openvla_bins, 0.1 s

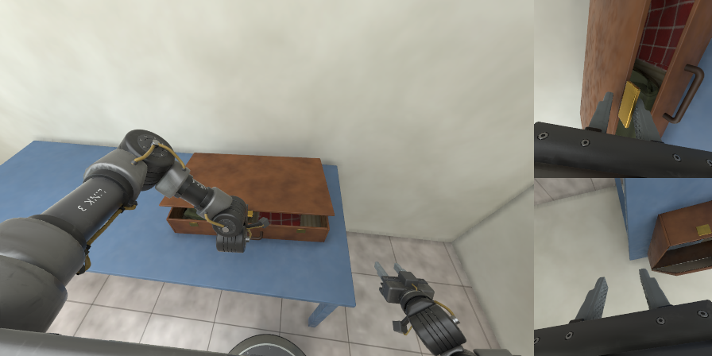R 369 273 659, 6 -23 97, -100 -6 5, 48. L -83 125 789, 5 -19 98, -4 98 19, 30. Base. Head 5 48. Camera 879, 0 -67 -74

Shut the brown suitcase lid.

128 128 128 128 128 128 111 128 130 129 129 128 128 69 128 128 128 128 128
